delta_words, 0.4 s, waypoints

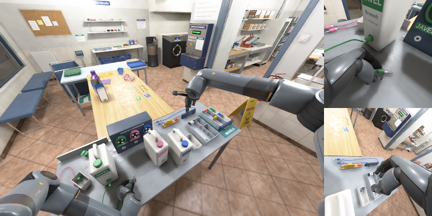R 157 420 514, 1 100 0, 28 0 96, 34, tips 17 22 124, 26 72 124, 6 72 124, -13 40 67. L -202 795 228, 17 76 63, 98 -21 -1, 2, tips 17 -33 123, 25 -60 124, 6 -44 74, -13 -41 66. Base. Camera 1688, 0 63 77, 100 0 0

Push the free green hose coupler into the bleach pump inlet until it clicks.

R away 1 close 1t500499499i500500500m500500500r500500499 L right 2 up 4 near 1 tipnear 1 close 2t501489498i499510497m500500495r500500495 B500500500
